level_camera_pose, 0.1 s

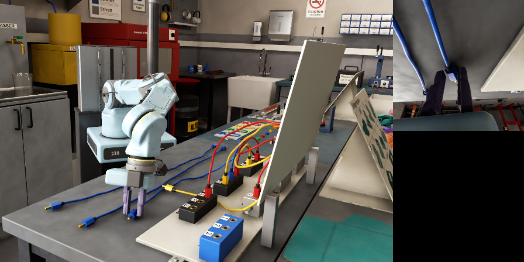R -117 376 738, -4 98 -21, 97 -1 -23, 21. Camera 393, 1 24 97, 100 -4 0
R471594435496598479597499477021

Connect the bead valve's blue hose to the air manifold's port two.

R470595435
